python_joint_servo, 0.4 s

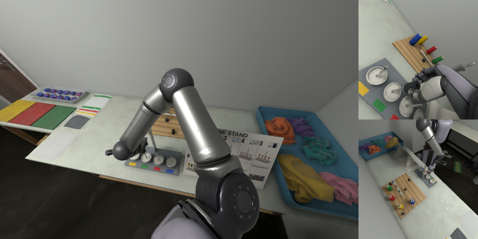R joints 120 24 37 118 73 73 -33, 451 -133 149, 0 0 -100, 57 -82 0, 17, tips 13 25 104, 20 53 105, 5 55 105, -8 37 47. Torso joints 825. Base. Head -45 49. Camera 106 -57 716, 46 -47 -75, -71 -70 0
arm.servo_j([2.096, 0.414, 0.652, 2.063, 1.280, 1.278, -0.575])
arm.gripper.move(0.017)
arm.move_thumb(0.013, 0.025, 0.104)
arm.move_index(0.020, 0.053, 0.105)
arm.move_middle(0.005, 0.055, 0.105)
arm.move_ring(-0.008, 0.037, 0.047)
torso.move(0.825)
base.move(0.000, 0.000, 0.000)
head.move(-0.791, 0.849)

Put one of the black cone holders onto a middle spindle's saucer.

arm.servo_j([2.060, 0.376, 0.644, 2.027, 1.266, 1.287, -0.560])
arm.gripper.move(0.002)
arm.move_thumb(0.014, 0.034, 0.101)
arm.move_index(0.019, 0.049, 0.104)
arm.move_middle(0.005, 0.050, 0.104)
arm.move_ring(-0.008, 0.036, 0.048)
